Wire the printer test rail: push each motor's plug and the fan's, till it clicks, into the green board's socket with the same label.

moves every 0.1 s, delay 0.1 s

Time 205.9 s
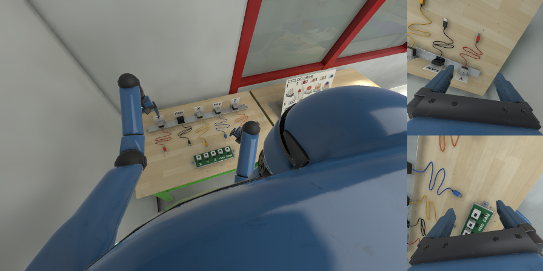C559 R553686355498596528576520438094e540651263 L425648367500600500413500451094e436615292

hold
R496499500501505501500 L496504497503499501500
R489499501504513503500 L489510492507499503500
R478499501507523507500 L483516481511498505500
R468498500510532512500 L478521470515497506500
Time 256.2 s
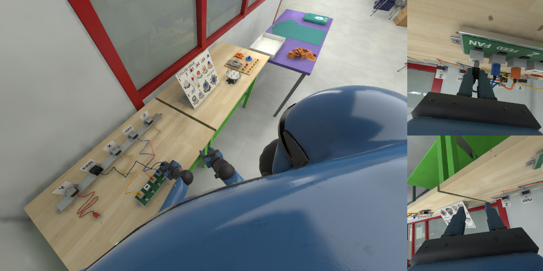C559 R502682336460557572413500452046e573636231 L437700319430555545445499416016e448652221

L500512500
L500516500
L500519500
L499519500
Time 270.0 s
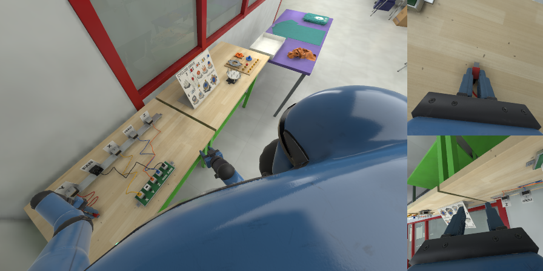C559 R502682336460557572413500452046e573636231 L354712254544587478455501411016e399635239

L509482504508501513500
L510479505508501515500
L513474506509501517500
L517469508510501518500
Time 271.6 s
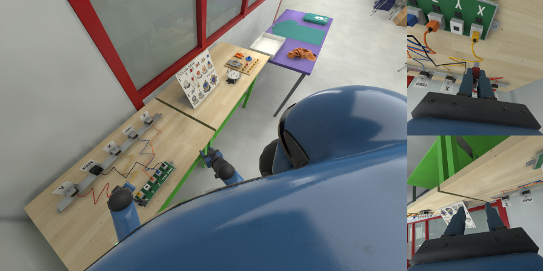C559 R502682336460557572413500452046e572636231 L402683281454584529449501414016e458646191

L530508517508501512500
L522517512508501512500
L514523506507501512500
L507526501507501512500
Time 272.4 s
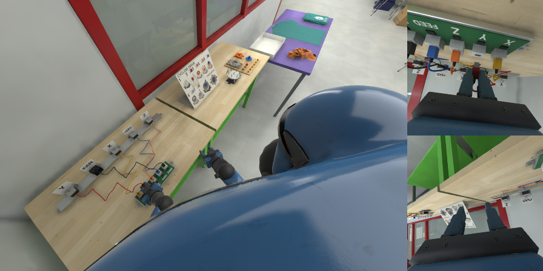C559 R502682336460557572413500452046e573636231 L418697288430556545446500416016e438645187

hold
hold
L499504500500499498500
L498507501499499497500
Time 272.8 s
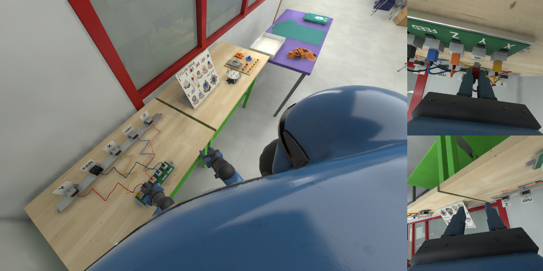C559 R502682336460557572413500452046e573636231 L418698288430555545446500416016e438645187

L499507501
L500507500
L500508500
L500509500
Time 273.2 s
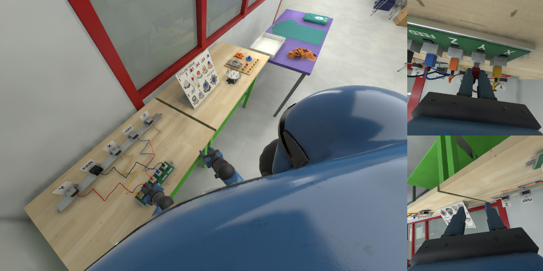C559 R502682336460557572413500452046e573636231 L417701289430557544447500415016e439646188

L500511500
L500512500
hold
hold
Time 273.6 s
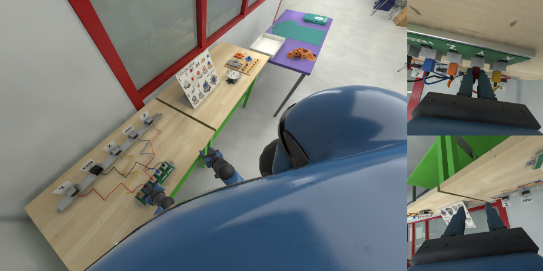C559 R502682336460557572413500452046e572636231 L417704289429555545447500415016e439646190

L499503500
L499499500
hold
L500499500
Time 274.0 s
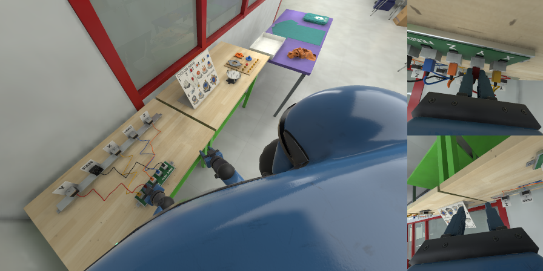C559 R502682336460557572413500452046e573636231 L417703289431557544446500416016e439646189

hold
hold
L500499500500500500516
hold
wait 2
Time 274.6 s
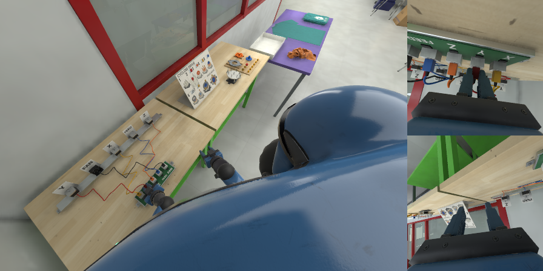C559 R502682336460557572413500452046e573636231 L417703289431557544446500416016e439646189

hold
hold
L504496498499503499500
L512488494498508498500
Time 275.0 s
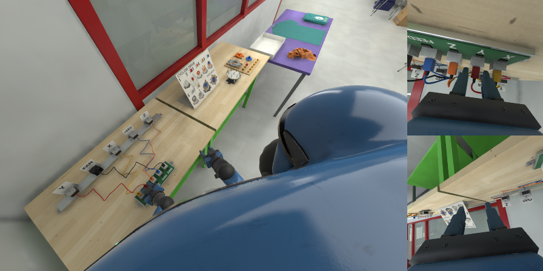C559 R502682336460557572413500452046e573636231 L417703289431557544446500416032e439646189

L514478493496513496500
L510468495494517495500
L502464498494517494500
L494468500495516495500
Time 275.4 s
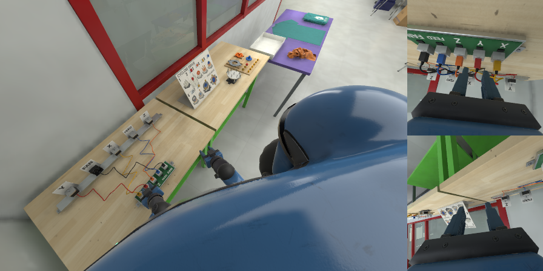C559 R502682336460557572413500452046e573636231 L422694286443564552432499427032e438642179

L490472501496515496500
L487477501496514496514
L484485501496512497500
L486492501498509498500
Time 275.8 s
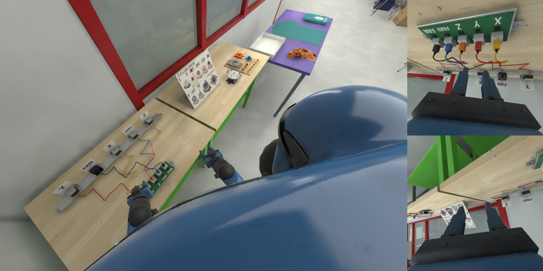C559 R502682336460557572413500452046e573636231 L418681286461572558417500444032e456639174

L493497501
hold
hold
hold
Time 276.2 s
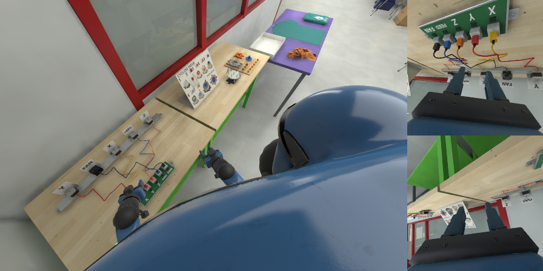C559 R502682336460557572413500452046e573636231 L415679286467573560413501451046e465639178

L500500500
hold
hold
hold
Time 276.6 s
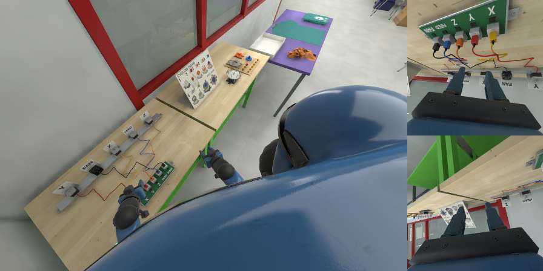C559 R502682336460557572413500452046e573636231 L415679287467573560413501451046e465639178

hold
hold
hold
hold
